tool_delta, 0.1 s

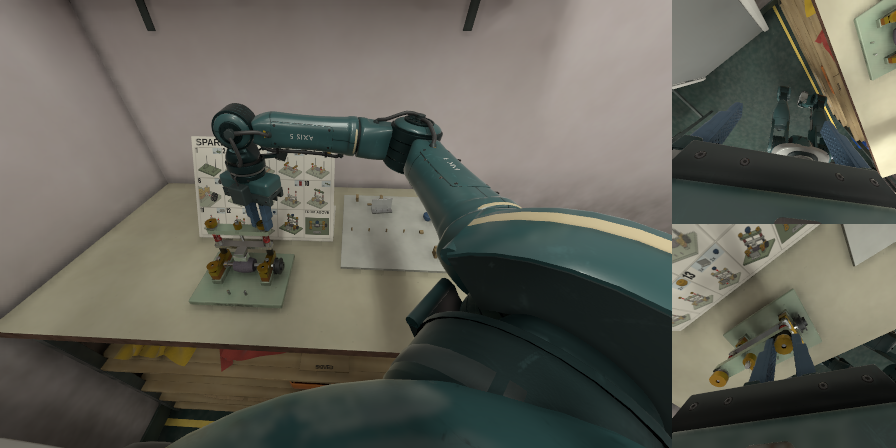R -168 324 392, -1 100 0, 93 1 -37, 23. L -316 164 1, 0 100 0, 74 0 67, 110. Base. Head -42 40. Camera 1328, 0 64 77, 100 0 0

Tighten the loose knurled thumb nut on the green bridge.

R500500500500500558477 L500500500 B500500500 E501500
